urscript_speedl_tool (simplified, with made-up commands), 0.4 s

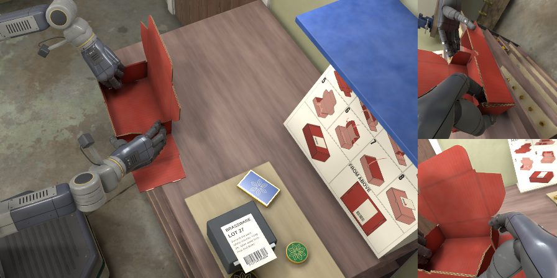R -184 1055 698, -14 52 84, 96 -13 24, 96, tips 15 -15 122, 21 108 123, 4 109 124, -13 109 120, -28 106 101. L -260 1088 890, 31 92 25, -49 -7 87, 3, tips 13 -32 124, 23 -49 125, 8 -51 124, -10 -44 56, -22 -42 51. Base. Camera 1878, 0 84 54, 100 0 0

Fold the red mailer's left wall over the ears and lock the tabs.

right: speedl(in_tool([0.002, 0.009, 0.001, 0.05, 0.00, -0.04]), a=5)
right: rq_move(0)
right: set_thumb([0.000, 0.000, 0.000])
right: set_index([0.000, 0.000, 0.000])
right: set_middle([0.000, 0.000, 0.000])
right: set_ring([0.000, 0.000, 0.000])
right: set_little([0.000, 0.000, 0.000])
left: speedl(in_tool([0.000, 0.000, 0.000, 0.00, 0.00, 0.00]), a=5)
left: rq_move(255)
left: set_thumb([0.000, 0.000, 0.000])
left: set_index([0.000, 0.000, 0.000])
left: set_middle([0.000, 0.000, 0.000])
left: set_ring([0.000, 0.000, 0.000])
left: set_little([0.000, 0.000, 0.000])
set_base([0.000, 0.000, 0.000])
